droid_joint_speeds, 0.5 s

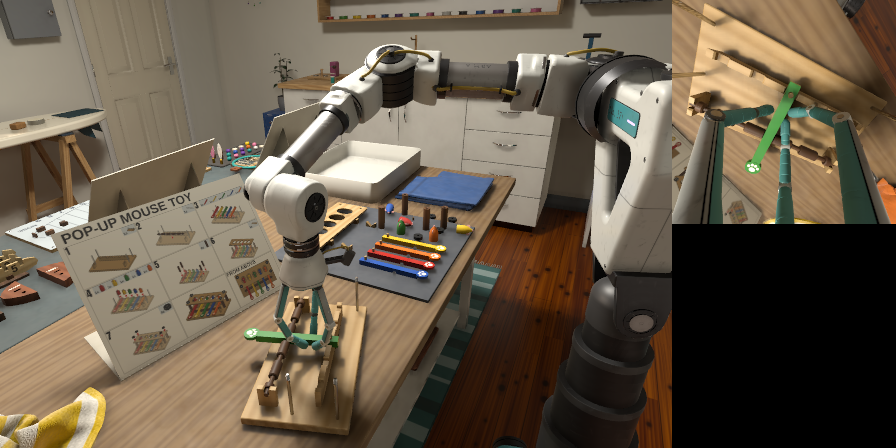R joints 99 7 -119 76 -78 67 155, 535 76 55, 2 -4 -100, -1 100 -4, 19, tips 0 -24 199, 12 7 198, -7 7 199. Torso joints 338. Base. Camera 313 690 612, 23 -87 -44, -97 -23 -4

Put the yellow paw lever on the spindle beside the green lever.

[0.05, 0.02, 0.02, 0.03, 0.02, 0.04, 0.00, 0.82, 0.000, 0.009, 0.002, 0.003, 0.003, 0.002, -0.013, 0.004, 0.002, 0.000, 0.000, 0.000, 0.000]
